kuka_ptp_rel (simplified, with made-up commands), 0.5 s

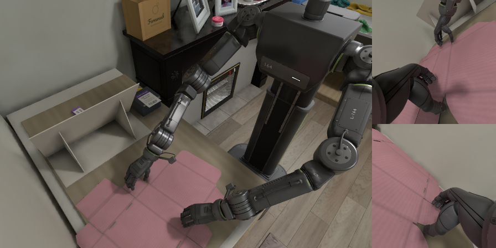R joints 49 14 -54 43 13 -31 43, 714 -167 29, 24 0 -97, 97 0 24, 50, tips 9 10 104, 18 72 106, 3 72 105, -10 73 102, -23 74 92. L joints 61 20 -90 49 110 -18 -42, 655 71 29, 17 -17 -97, -69 69 -24, 55, tips 10 -5 104, 18 -72 105, 3 -72 105, -10 -73 102, -23 -74 92. Torso joints 772. Base. Camera 889 252 824, -48 -48 -73, -72 70 2

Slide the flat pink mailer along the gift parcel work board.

R: PTP_REL {A1 -10.18, A2 9.96, A3 2.26, A4 24.46, A5 -5.74, A6 -10.22, A7 6.21}
R: GRIP(56.1)
R: SET_thumb({thumb_x 2.4, thumb_y -2.5, thumb_z -0.2})
L: PTP_REL {A1 9.44, A2 3.17, A3 -21.30, A4 12.35, A5 -4.86, A6 12.56, A7 20.75}
L: GRIP(52.8)
L: SET_thumb({thumb_x 1.3, thumb_y -0.4, thumb_z -0.3})
